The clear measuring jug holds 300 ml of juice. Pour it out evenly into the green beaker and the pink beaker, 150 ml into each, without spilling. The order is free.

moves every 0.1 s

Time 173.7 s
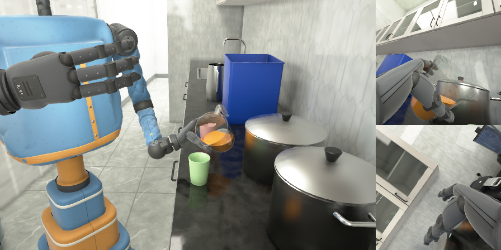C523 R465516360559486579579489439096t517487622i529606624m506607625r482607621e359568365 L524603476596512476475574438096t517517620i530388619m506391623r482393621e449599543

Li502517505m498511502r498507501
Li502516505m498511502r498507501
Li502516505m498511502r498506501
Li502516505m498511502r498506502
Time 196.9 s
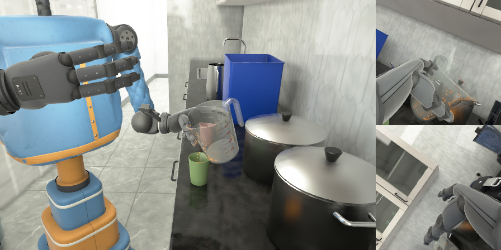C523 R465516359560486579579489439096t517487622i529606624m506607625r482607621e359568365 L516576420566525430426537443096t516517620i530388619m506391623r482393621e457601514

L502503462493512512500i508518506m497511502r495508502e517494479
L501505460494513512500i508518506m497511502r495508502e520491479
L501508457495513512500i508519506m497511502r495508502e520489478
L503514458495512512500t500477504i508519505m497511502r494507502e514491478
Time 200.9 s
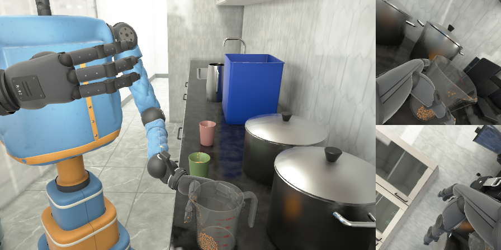C523 R465516359559486579579489439096t517487622i529606624m506607625r482607621e358568365 L517616384527531409404500472096t517524617i531380615m506379616r481379613e466595495

hold
L500498501
hold
hold
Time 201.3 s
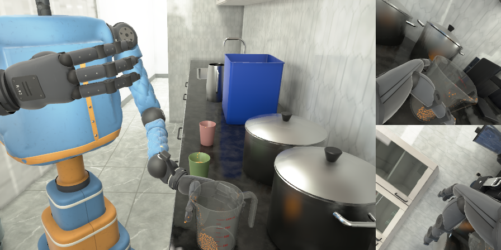C523 R465516359559486579579489439096t517487622i529606624m506607625r482607621e358568365 L517616384527531409404500472096t517524617i531380615m506379616r481379613e466595496

L498496507
L496493513
L494490520
L493488525
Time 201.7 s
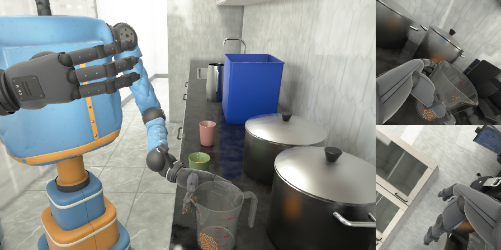C523 R465516359559486579579489439096t517487622i529606624m506607625r482607621e358568365 L515613390527531409404499472096t517524617i531380615m506379616r481379613e466597501

L490485531e502504531
L489482536e503503535
L489476535e503501533
L491470531e504498528
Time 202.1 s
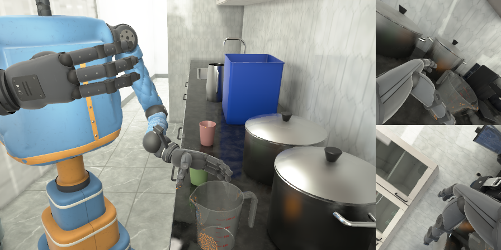C523 R465516359559486579579489439096t517487622i529606624m506607625r482607621e359569365 L511604405527531409404499472096t517524617i531380615m506379616r481379613e467598516

L493465523e507496519
L495462516e509496510
L496464512e508496505
L497469509e507496502
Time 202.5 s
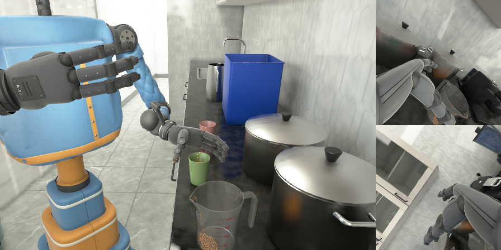C523 R465516359559486579579489439096t517487622i529606624m506607625r482607621e359568365 L509589412527531409404499472096t517524617i531380615m506379616r481379613e470596523

L498476507e506497500
L498483505e505498499
L499491503
hold
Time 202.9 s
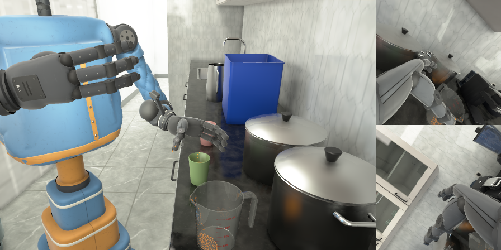C523 R465516359559486579579489439096t517487622i529606624m506607625r482607621e359568365 L508583414527531409404499472096t517524617i531380615m506379616r481379613e472595523

L499498501
hold
hold
hold
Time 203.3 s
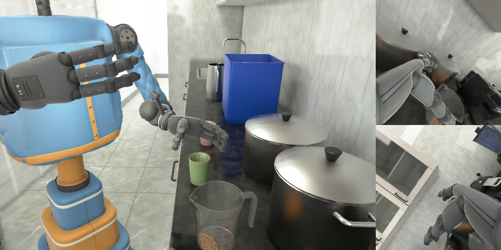C523 R465516359559486579579489439096t517487622i529606624m506607625r482607621e359568365 L508583414527531409404500472096t517524617i531380615m506379616r481379613e472595523

hold
hold
hold
hold
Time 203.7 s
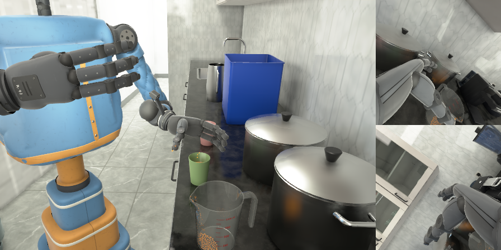C523 R465516359559486579579489439096t517487622i529606624m506607625r482607621e359568365 L508583414527531409404500472096t517524617i531380615m506379616r481379613e472595523

hold
hold
hold
hold
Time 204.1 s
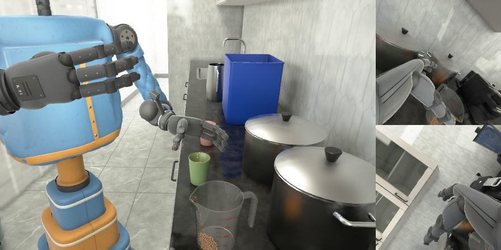C523 R465516359559486579579489439096t517487622i529606624m506607625r482607621e359568365 L508583414527531409404500472096t517524617i531380615m506379616r481379613e472595523

hold
hold
hold
hold
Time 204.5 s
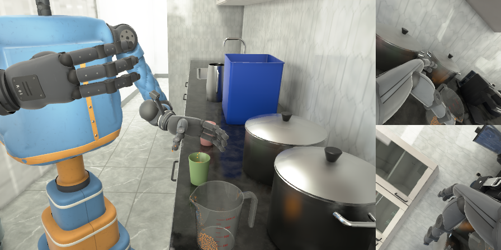C523 R465516359559486579579489439096t517487622i529606624m506607625r482607621e359568365 L508583414527531409404500472096t517524617i531380615m506379616r481379613e472595523

done
